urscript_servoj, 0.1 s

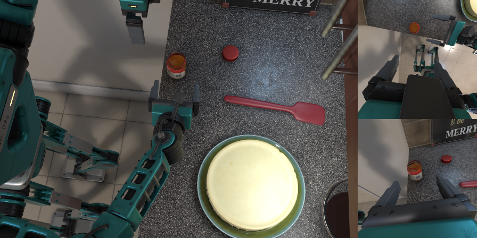R joints 102 13 -110 87 -14 22 -70, 462 168 986, -1 90 -43, 100 1 0, 94. L joints 156 38 -125 89 138 -105 41, 381 226 1200, 0 0 -100, 0 -100 0, 94. Torso joints 128. Camera 521 -269 1926, -4 35 -94, 99 12 0
servoj([1.7867, 0.2336, -1.9278, 1.5107, -0.2372, 0.3850, -1.2297]) # right
rq_move(0) # right
servoj([2.7291, 0.6653, -2.1745, 1.5499, 2.4050, -1.8252, 0.7160]) # left
rq_move(0) # left
set_torso([0.128])

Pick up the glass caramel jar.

servoj([1.7846, 0.2299, -1.9281, 1.5080, -0.2390, 0.3836, -1.2311]) # right
